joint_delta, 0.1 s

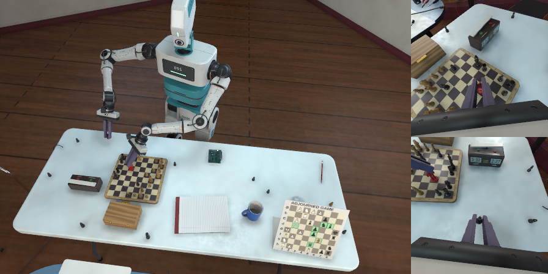R joints 30 71 -54 111 -131 49 33, 487 -346 820, 49 10 -86, 20 -98 0, 17. L joints 55 -1 -73 64 -151 58 40, 603 -110 817, 53 -28 -80, -46 -89 0, 13. Torso joints 395. Base. Camera 1254 632 2173, -59 -23 -77, -41 91 4

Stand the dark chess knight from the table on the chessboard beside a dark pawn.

R500500500500500500500483 L499500499499500500500518 B500500500
